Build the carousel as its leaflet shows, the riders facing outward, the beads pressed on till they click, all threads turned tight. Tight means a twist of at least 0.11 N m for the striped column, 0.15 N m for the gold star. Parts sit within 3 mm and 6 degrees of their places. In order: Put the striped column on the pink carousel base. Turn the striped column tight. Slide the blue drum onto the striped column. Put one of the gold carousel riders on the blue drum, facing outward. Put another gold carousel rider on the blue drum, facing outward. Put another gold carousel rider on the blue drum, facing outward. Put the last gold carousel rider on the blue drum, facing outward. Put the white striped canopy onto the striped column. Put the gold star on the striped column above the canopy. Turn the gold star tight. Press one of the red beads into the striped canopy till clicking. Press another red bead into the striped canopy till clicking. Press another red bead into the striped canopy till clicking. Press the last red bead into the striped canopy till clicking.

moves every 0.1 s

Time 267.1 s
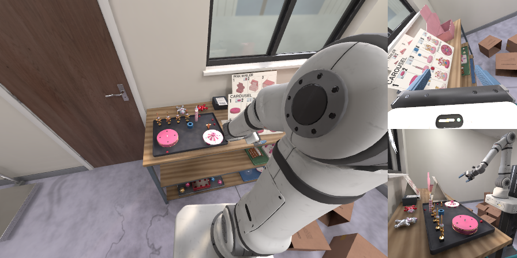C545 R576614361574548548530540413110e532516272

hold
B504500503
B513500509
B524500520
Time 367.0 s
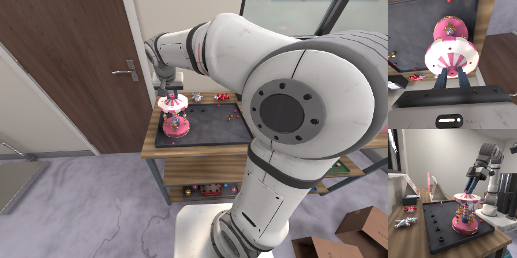C545 R472578380499590544400500498025e523517277

hold
hold
hold
R500505499
R500511499
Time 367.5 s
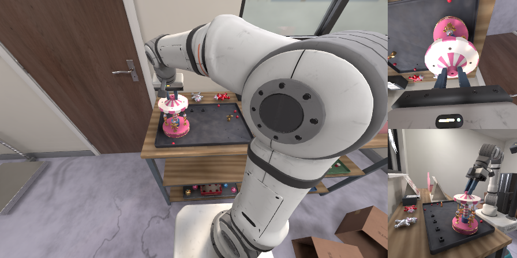C545 R472579380499590544400500499025e523517277

R500514500
R500514500
R500513500
R500513500
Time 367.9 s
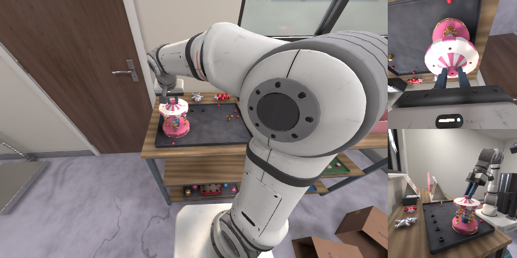C545 R472585380499590544400500499025e523517277

R500511500
R500509500
R500505499
hold
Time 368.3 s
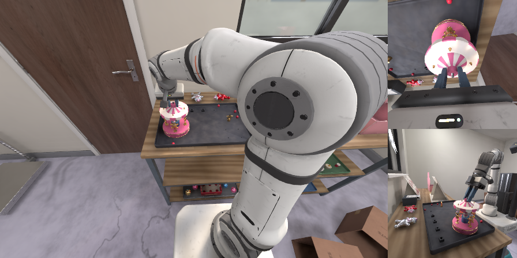C545 R472589380499590544400500498025e522517278

hold
hold
R500501500499500500511
hold
hold
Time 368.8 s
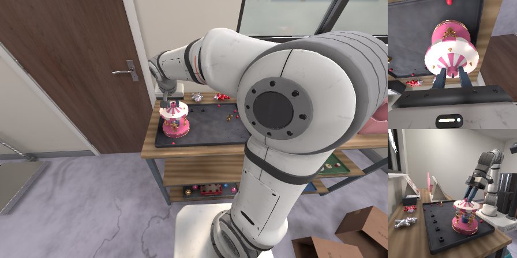C545 R472589380499590543400500498035e522517278

hold
hold
hold
R501489495
R503478491500501500500
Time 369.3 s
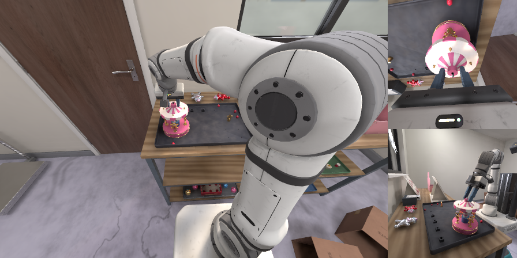C545 R472587378499590543400500499036e523517277

R513472492499506500500
R525476497496513500500
R542485506494522501500
R554495512492529502500
